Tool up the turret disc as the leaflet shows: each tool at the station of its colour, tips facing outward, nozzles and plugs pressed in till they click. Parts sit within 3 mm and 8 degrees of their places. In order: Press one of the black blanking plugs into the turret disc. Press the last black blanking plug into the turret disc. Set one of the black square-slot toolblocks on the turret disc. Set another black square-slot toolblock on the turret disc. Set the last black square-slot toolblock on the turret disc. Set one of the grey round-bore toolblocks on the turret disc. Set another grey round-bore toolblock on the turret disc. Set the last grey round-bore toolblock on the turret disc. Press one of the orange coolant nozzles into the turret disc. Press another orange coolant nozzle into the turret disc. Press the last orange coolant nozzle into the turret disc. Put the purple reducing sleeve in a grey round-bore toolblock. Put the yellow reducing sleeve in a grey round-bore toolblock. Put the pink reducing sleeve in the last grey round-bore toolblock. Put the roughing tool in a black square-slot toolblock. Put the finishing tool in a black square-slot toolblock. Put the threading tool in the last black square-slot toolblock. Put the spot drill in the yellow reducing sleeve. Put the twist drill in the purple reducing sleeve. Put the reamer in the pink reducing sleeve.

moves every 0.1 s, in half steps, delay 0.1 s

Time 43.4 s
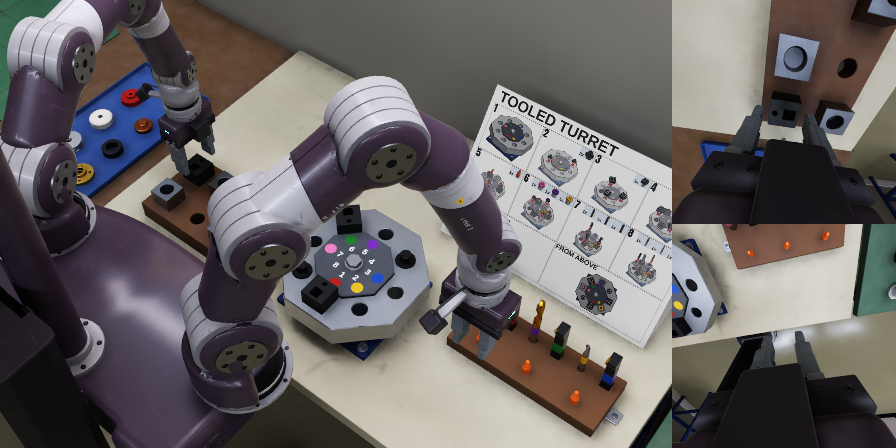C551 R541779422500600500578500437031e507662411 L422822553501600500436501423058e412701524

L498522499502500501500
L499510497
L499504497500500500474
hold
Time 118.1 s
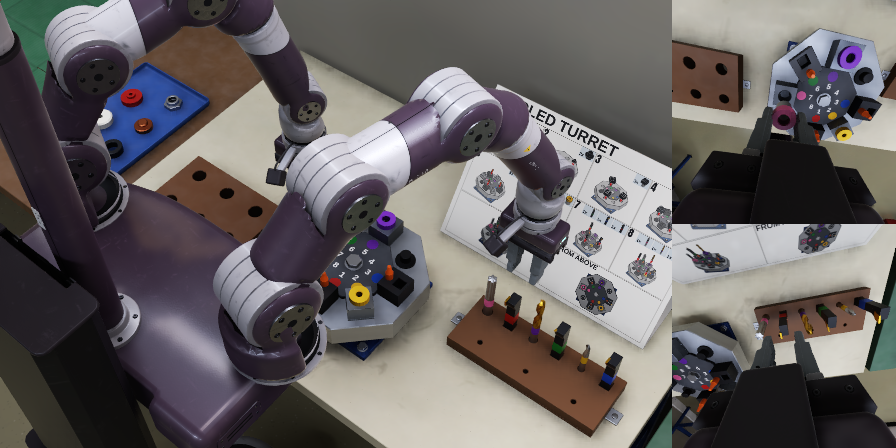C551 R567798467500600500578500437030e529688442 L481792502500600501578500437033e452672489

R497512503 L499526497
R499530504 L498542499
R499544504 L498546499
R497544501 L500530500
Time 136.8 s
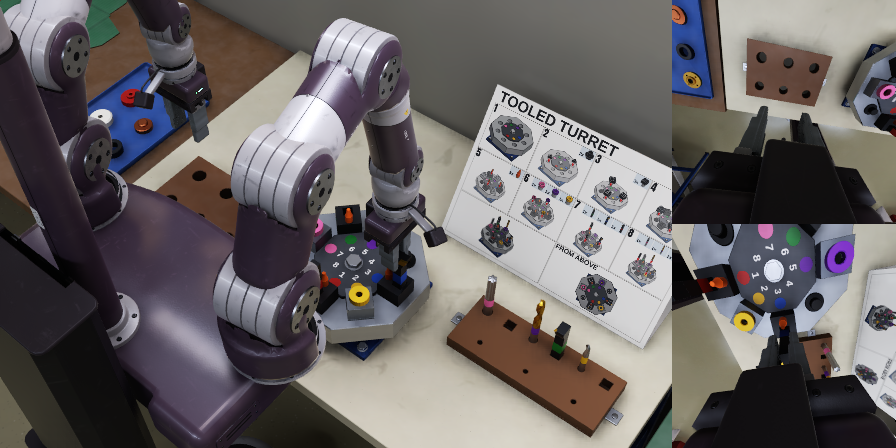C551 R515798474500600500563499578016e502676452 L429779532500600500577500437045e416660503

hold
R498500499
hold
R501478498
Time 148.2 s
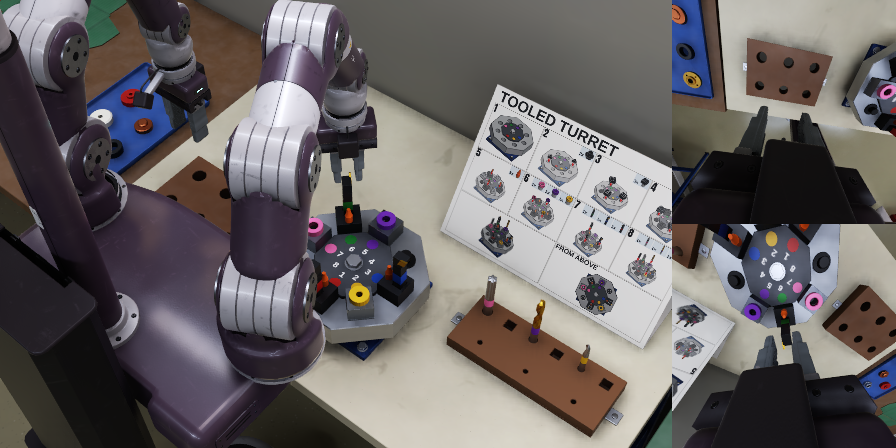C551 R497784508501600501401501488024e487676463 L428779532500600500577500437045e416660503

R593496434500456500500
R606500424498450499500
R606504422498448499500
R609506421498448499500
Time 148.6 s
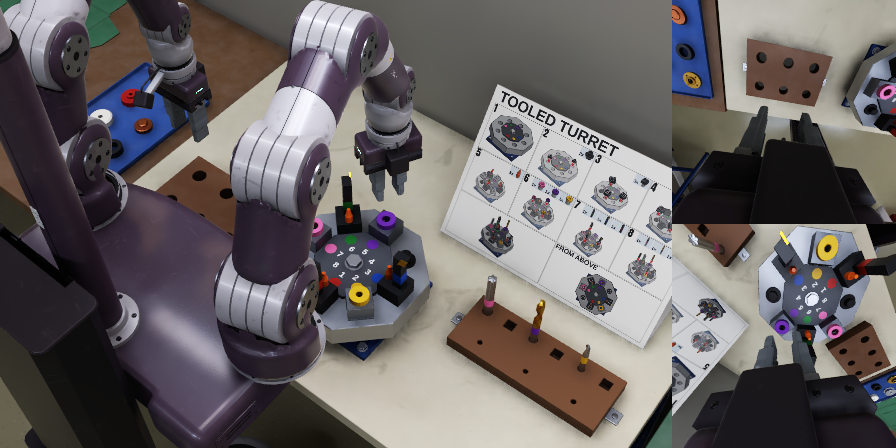C551 R516783496500600501409501459024e497672455 L429779532500600500577500437045e416660503

R609510421498448499500
R608514422500448500500
R608516422501448498500
R608518422499448497500
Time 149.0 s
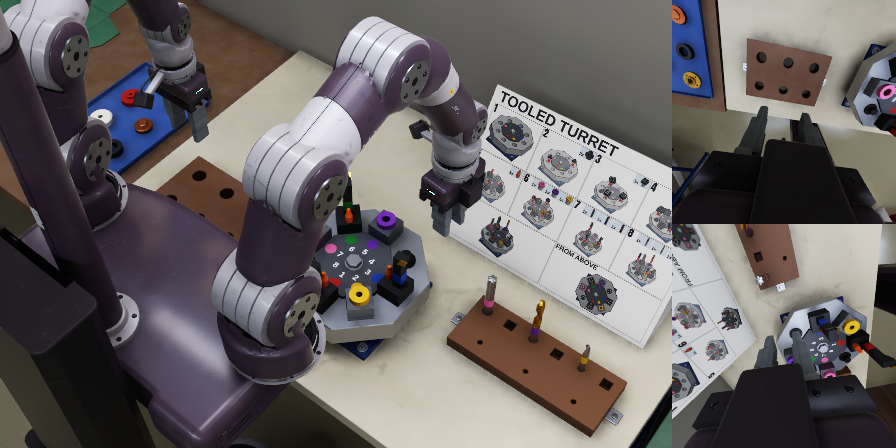C551 R540785479499600501432500427024e511674447 L429779532500600500577500437045e416660503

R608524422499448497500
R606530424499450497500
R605534425499450497500
R604542427499452497500
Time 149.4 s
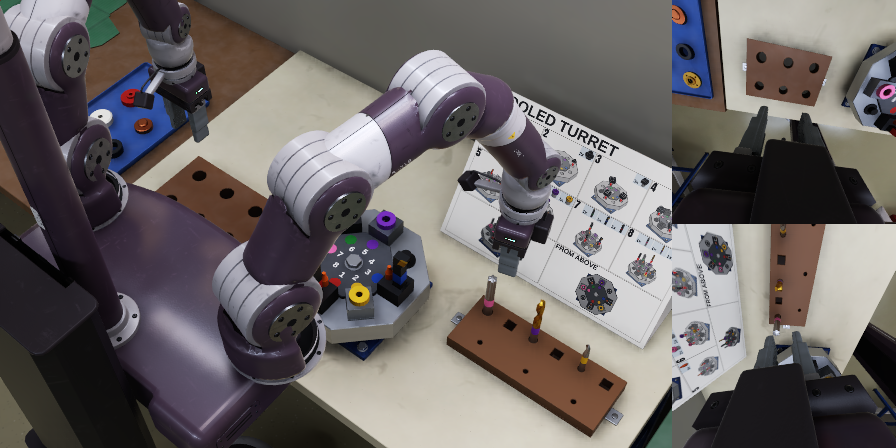C551 R563791463499600501464500407024e526680439 L429779532500600500577500437045e416660503

R601550430499452497500
R590562437499458497500
R575570446499464497500
R547566463500476496500
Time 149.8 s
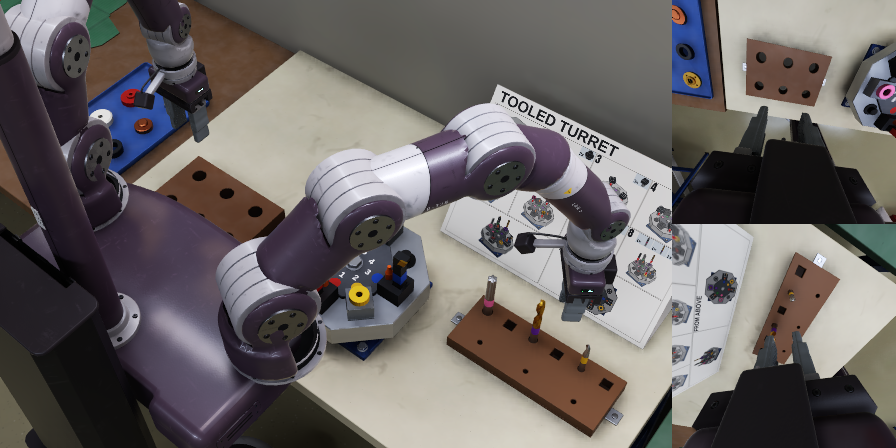C551 R584802448499600500498500400024e540694431 L429779532500600500577500437045e416660503

R523552481501488496500
R507528494
hold
hold
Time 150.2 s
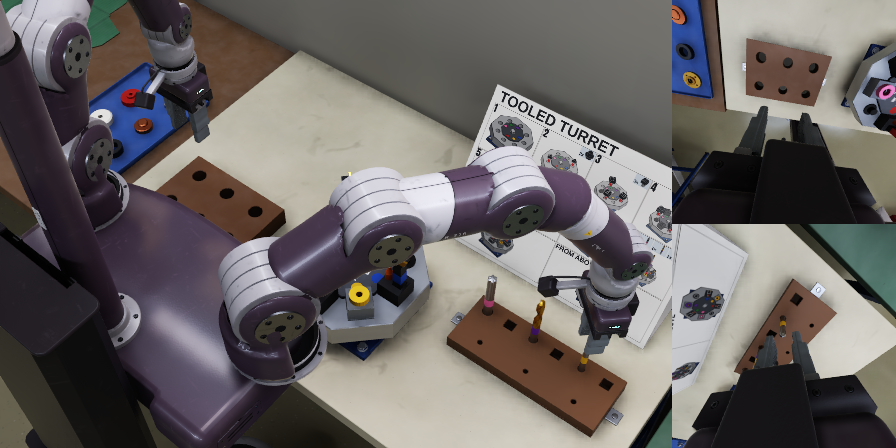C551 R592813443500600501510501400024e545706428 L429779532500600500577500437045e416660503

hold
hold
hold
R499498502
hold
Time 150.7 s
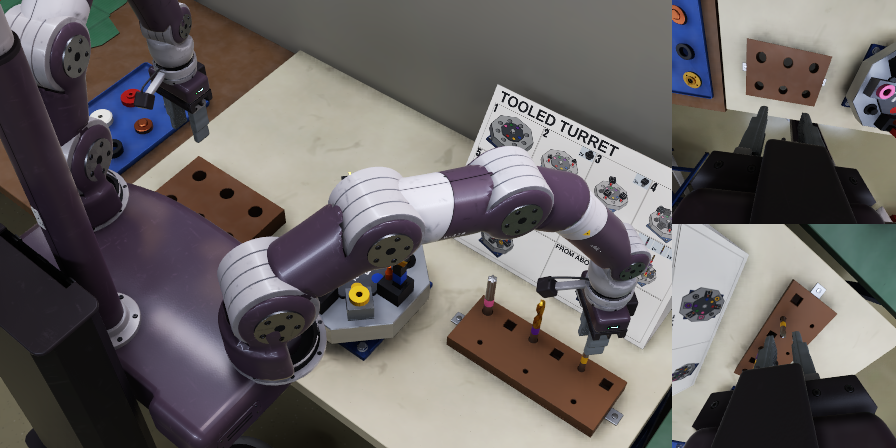C551 R591813443500600501510500400024e545706428 L429779532500600500577500437045e416660503

R497498501
hold
hold
hold
R498520499
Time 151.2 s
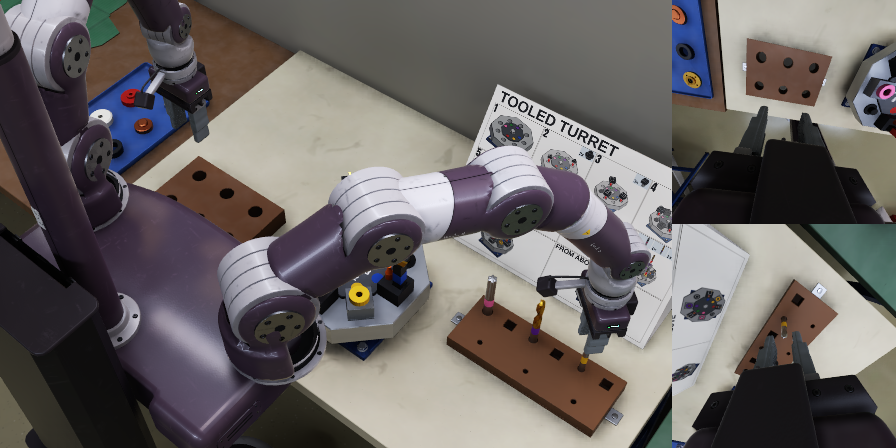C551 R591813443500600501510500400024e545706428 L429779532500600500577500437045e416660503

R497542501498500499500
R497542501
R498528499
R498514499
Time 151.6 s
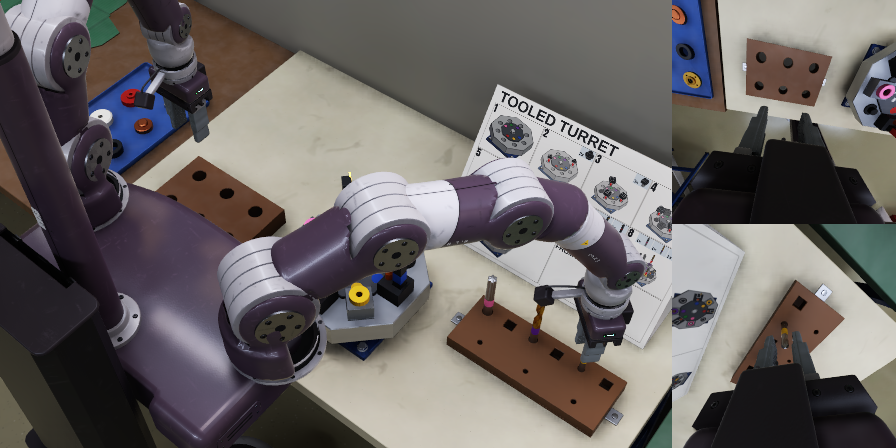C551 R591821444500600500510500400024e546712429 L429779532500600500577500437045e416660503

R498506499500500500476
hold
hold
hold
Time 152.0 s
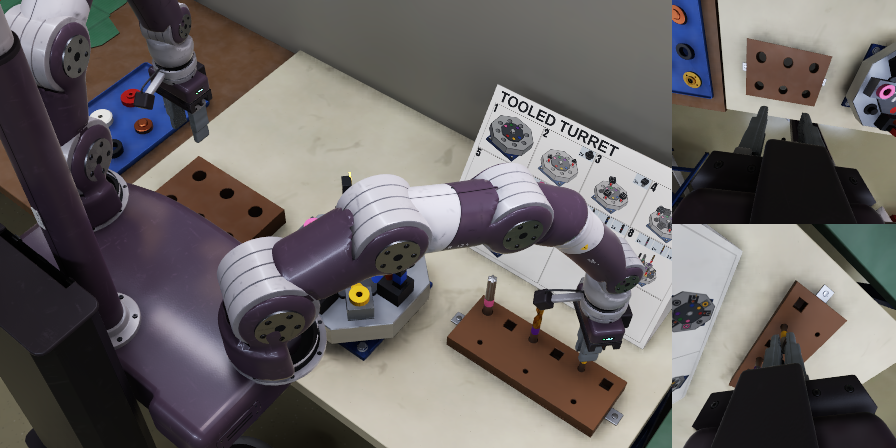C551 R591822443500600499510499400008e546714429 L429779532500600500577500437045e416660503

R498494499
R498474499
R498448499
R498426499
R494414500500498500500
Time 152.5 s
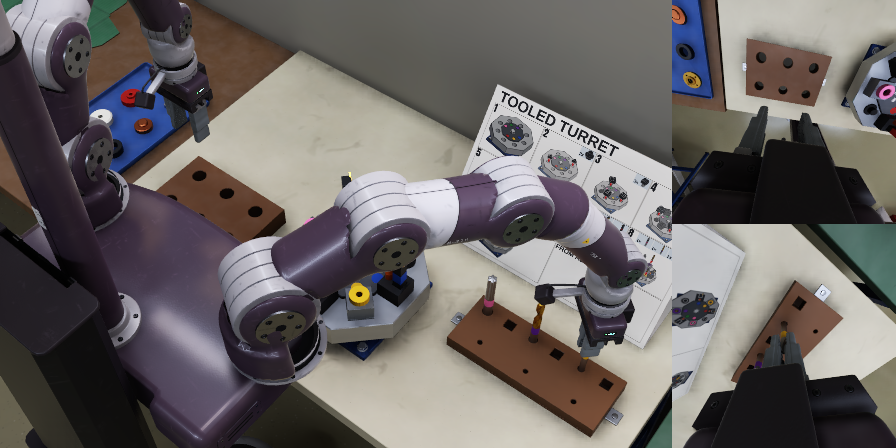C551 R592817443500600500510500400008e545709429 L429779532500600500577500437045e416660503

R477416504500494500500
R455424510499490502500
R422436518499482502500
R393446524499474502500
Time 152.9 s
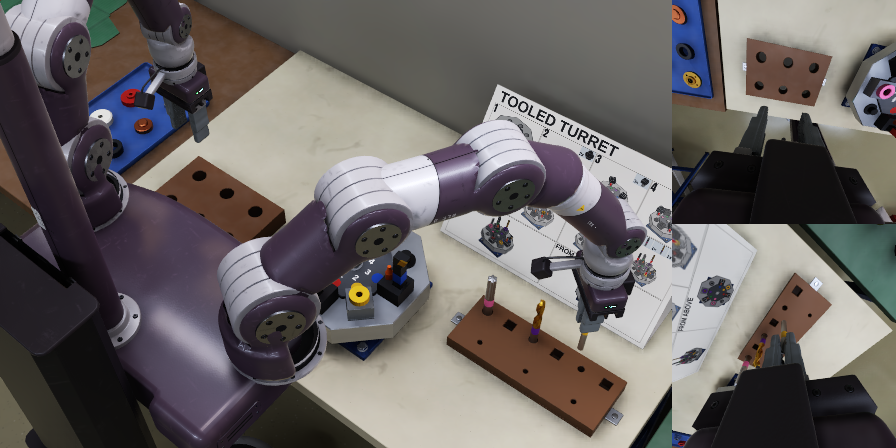C551 R587800445501600500514500401008e540693429 L429779532500600500578500437045e416660503

R378458527499470502500
R372468529499470502500
R370476528500470504500
R370482528500468504500
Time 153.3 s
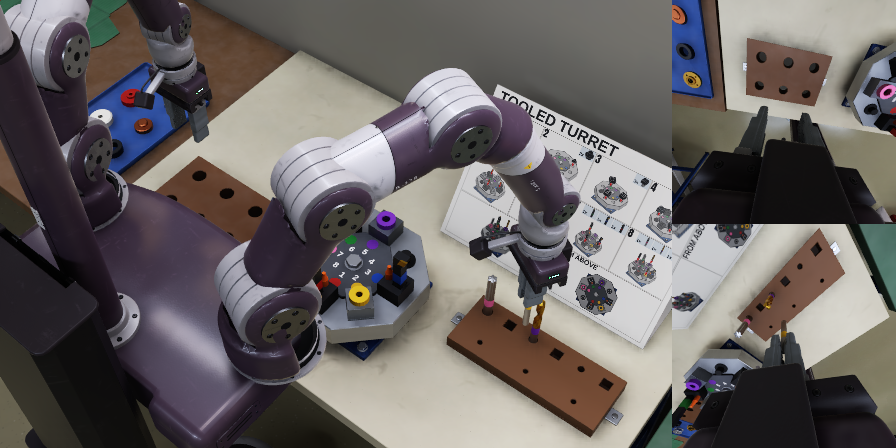C551 R563791451502600500534499406008e525677433 L429779532500600500578500437045e416660503

R370488528499468502500
R368494529499468502500
R368496529500468504500
R370498528500468504500
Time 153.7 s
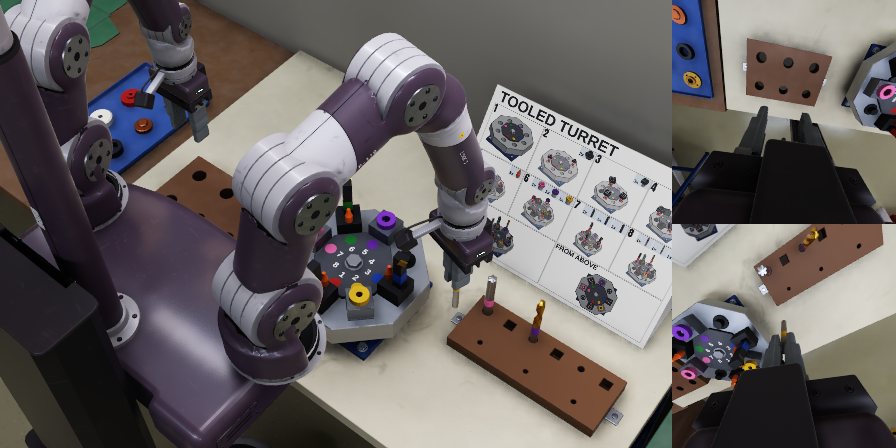C551 R535789458502600499555498417008e510669437 L429779532500600500577500437045e416660503

R374498525501468503500
R385498523501472503500
R409500518501478503500
R437502512501484503500
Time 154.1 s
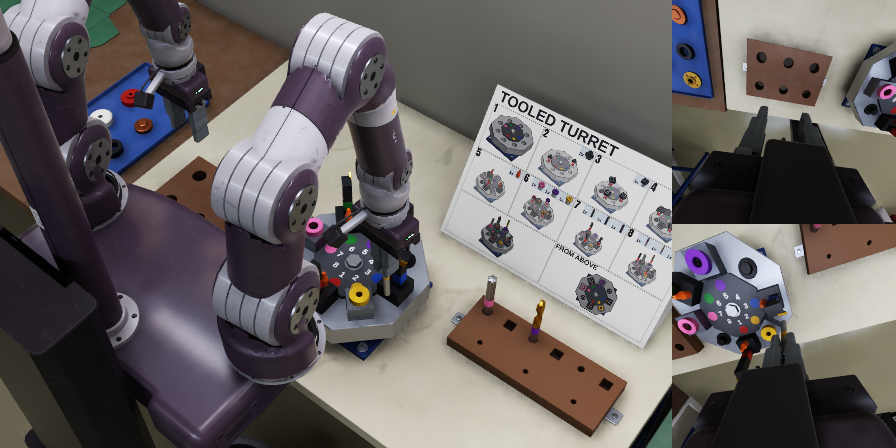C551 R509789464502600500573498431008e495666443 L429779532500600500577500437045e416660503

R468500505
hold
R499498497499500502500
R499500497
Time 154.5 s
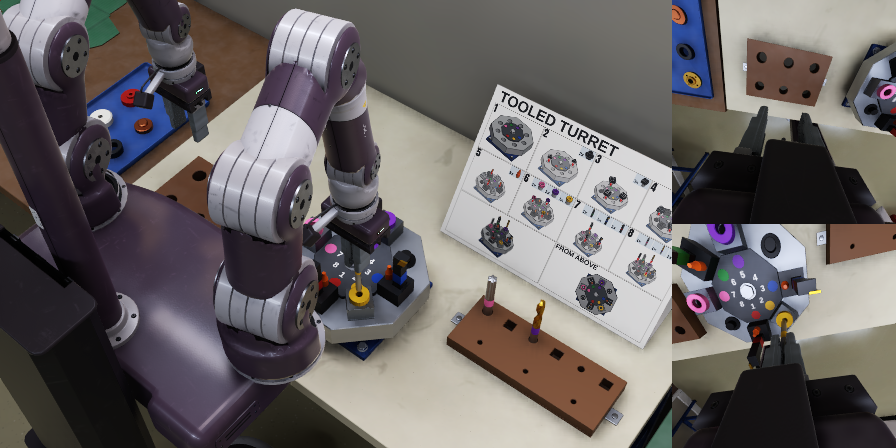C551 R500789466501600500577499437008e490666444 L429779532500600500577500437045e416660503

hold
hold
hold
hold
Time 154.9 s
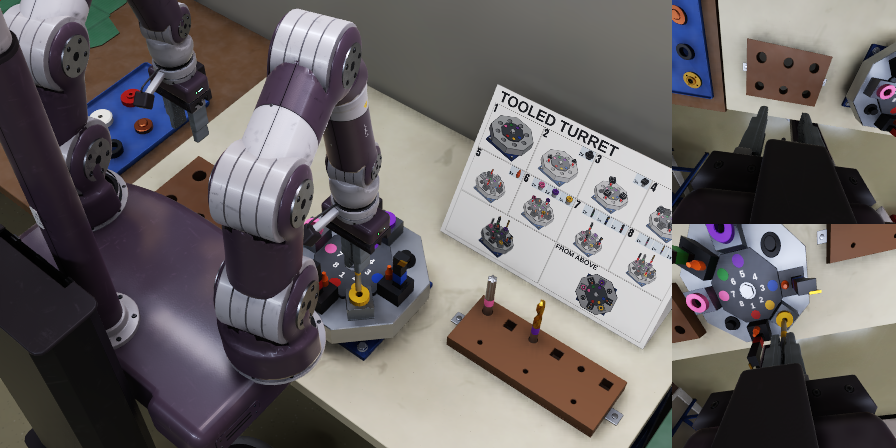C551 R500789466500600500577499436008e491666445 L429779532500600500577500437045e416660503

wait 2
R500500496
R500504494
R500508494
R499510497
R499510497
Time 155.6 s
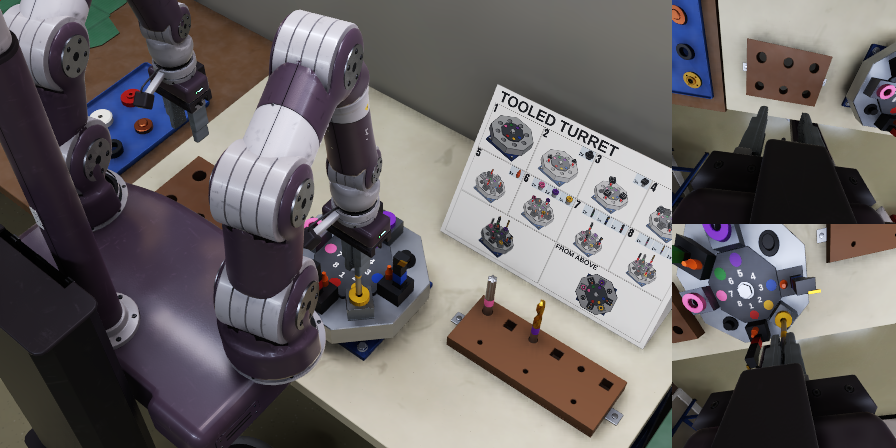C551 R500791465500600499577499436008e491667445 L429779532500600500577500437045e416660503

R501510498
R501510498
R499510497
R499508497
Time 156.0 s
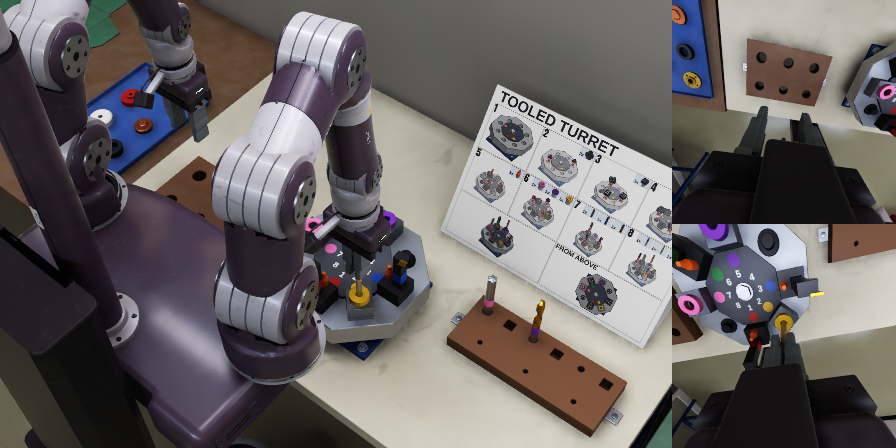C551 R500793465500600500577500436008e492669447 L429779532500600500577500437045e416660503

R499508497
R499510497
R499510497
R499510497
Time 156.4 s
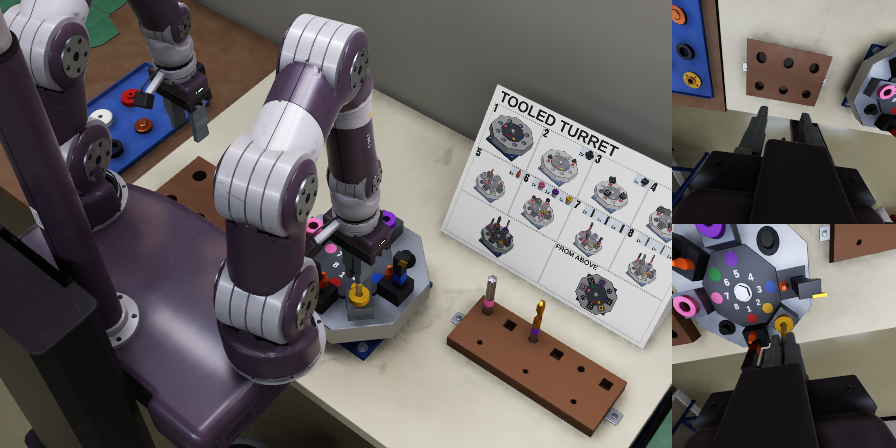C551 R500796465500600500577499437008e492671448 L429779532500600500577500437045e416660503

R499510497
R499508497
R499508497
R499510497
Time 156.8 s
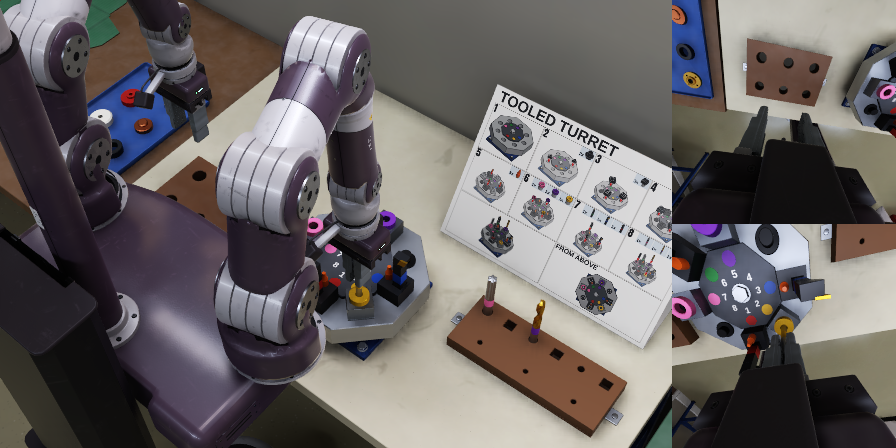C551 R500798465500600500577499436008e493673450 L429779532500600500577500437045e416660503

R499510497
R499508497
R499508497
R499508497
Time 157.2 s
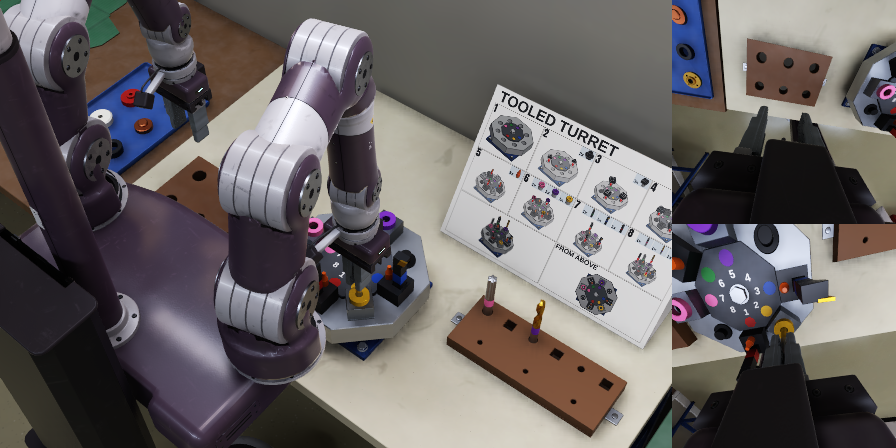C551 R500801465500600500577499436008e494675451 L429779532500600500577500437045e416660503

hold
hold
R499498497500500500512
R501496498
